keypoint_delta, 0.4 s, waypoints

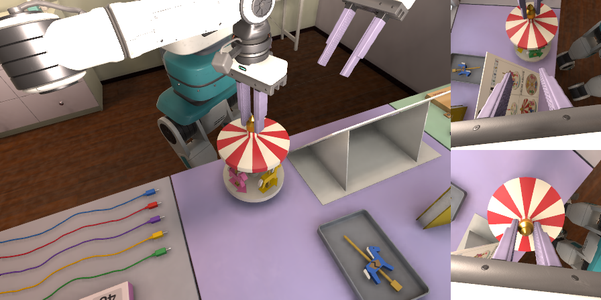R 26 395 427, 0 100 0, -71 0 70, 29. L 218 318 517, -45 84 -30, -56 0 83, 52. Base. Camera 629, -7 75 66, 100 9 0

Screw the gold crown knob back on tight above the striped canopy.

R500501500523499519477499483 L500500500501500500501500500 B500500500
